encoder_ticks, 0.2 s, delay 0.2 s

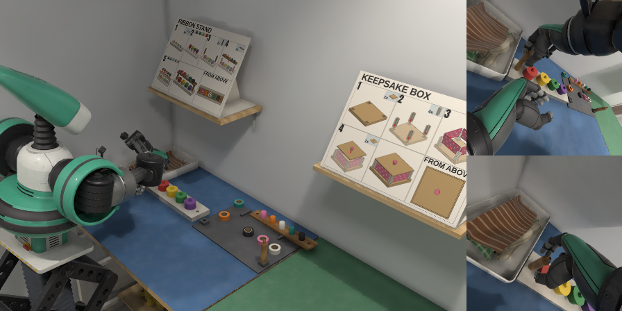R joints 82 -11 -90 51 40 -69 76, 599 154 88, 2 3 -100, 100 -7 1, 42, tips 15 18 124, 24 75 126, 6 76 125, -10 40 63, -22 39 57. L joints 0 13 5 108 73 -63 29, 460 106 90, -6 -97 -24, -96 -1 26, 22, tips 15 -28 124, 21 -66 126, 4 -66 125, -13 -66 122, -27 -68 109. Torso joints 243. Base. Camera -641 -1279 1165, 68 56 -47, 64 -77 1
2981,1920,1026,2626,2502,1260,2918,42,15,18,124,24,75,126,6,76,125,-10,40,63,-22,39,57,2048,2195,2100,3276,2884,1328,2378,22,15,-28,124,21,-66,126,4,-66,125,-13,-66,122,-27,-68,109,243,0,0,2048

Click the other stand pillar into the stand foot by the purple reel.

2986,1922,1030,2632,2504,1254,2916,42,15,19,124,23,75,125,6,76,125,-10,40,66,-21,39,60,2048,2195,2100,3276,2884,1328,2377,22,15,-28,124,21,-65,125,4,-66,125,-13,-66,122,-27,-68,109,243,0,0,2048
